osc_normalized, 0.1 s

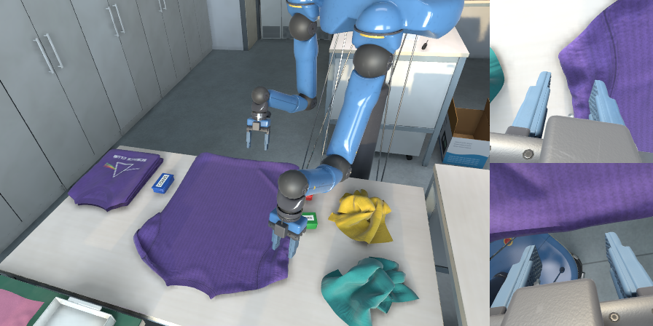R 369 -86 871, 24 29 -93, 77 -64 0, 70. L 532 483 926, 18 11 -98, 53 -85 0, 43. Base. Camera 792 990 1713, -24 -74 -63, -92 37 -8

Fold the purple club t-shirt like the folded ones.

[-0.045, 0.058, -0.004, 0.000, 0.000, 0.000, -0.40, 0.000, 0.000, 0.000, 0.000, 0.000, 0.000, 0.08, 0.000, 0.000, 0.000]
